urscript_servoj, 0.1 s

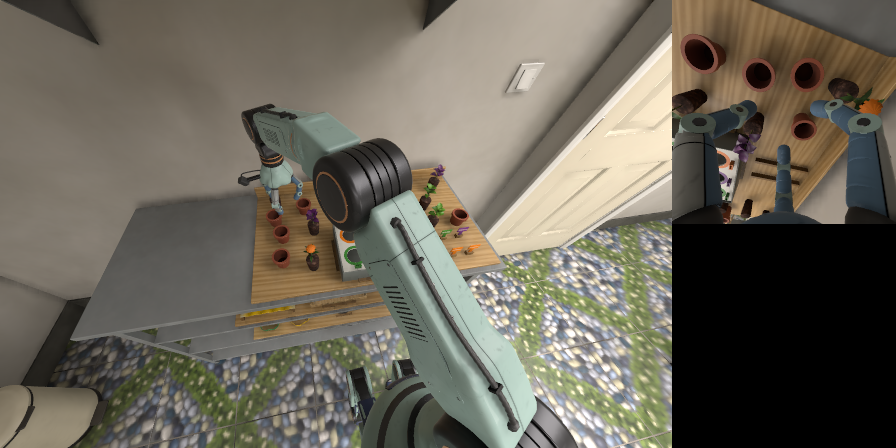R joints -26 45 54 -4 74 39, 566 285 148, -1 0 -100, 98 -21 -1, 69, tips 0 -43 146, 37 21 147, -37 21 147. Torso joints 247. Base. Camera 48 198 668, 60 -10 -79, -16 -99 0
servoj([-0.4593, 0.7872, 0.9358, -0.0643, 1.2847, 0.6857])
rq_move(131)
set_thumb([0.000, -0.043, 0.146])
set_index([0.037, 0.021, 0.147])
set_middle([-0.037, 0.021, 0.147])
set_torso([0.247])
set_base([0.000, 0.000, 0.0000])

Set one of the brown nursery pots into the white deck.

servoj([-0.4926, 0.9310, 0.7252, -0.0661, 1.3407, 0.7409])
rq_move(130)
set_thumb([0.000, -0.043, 0.147])
